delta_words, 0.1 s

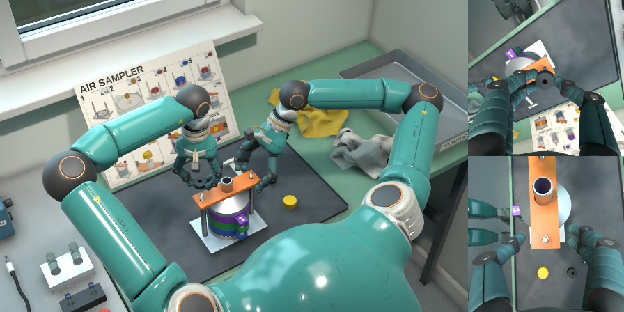R 26 1064 1022, -43 86 -26, -51 1 86, 65, tips 0 -42 145, 12 40 146, -12 41 146. L -95 1003 949, 0 100 0, -100 0 4, 23, tips 0 20 145, 12 -20 147, -12 -19 146. Base. Camera 1222, -1 70 72, 100 1 0

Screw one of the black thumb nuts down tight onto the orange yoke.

R right 0t500500500i500500500 L down 3 close 15t500491497i500508498m500507498
